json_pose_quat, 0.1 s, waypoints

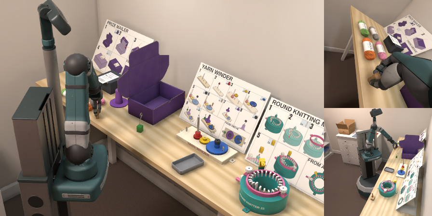R 42 492 39, 0 1 -100, -1 100 1, 17, tips 15 28 125, 21 60 126, 4 60 126. Base. Camera 466 -1539 1313, -4 85 -52, 100 5 0
{"arm": {"position": [0.042, 0.492, 0.039], "rotation": [0.000, -0.003, 1.000, 0.003], "gripper": 0.017, "thumb": [0.015, 0.028, 0.125], "index": [0.021, 0.060, 0.126], "middle": [0.004, 0.060, 0.126]}, "base": [0.000, 0.000, 0.000]}

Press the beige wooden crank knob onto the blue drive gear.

{"arm": {"rotation": [-0.003, 0.002, 1.000, -0.001], "gripper": 0.002, "thumb": [0.015, 0.038, 0.122], "index": [0.021, 0.054, 0.123], "middle": [0.004, 0.058, 0.124]}}
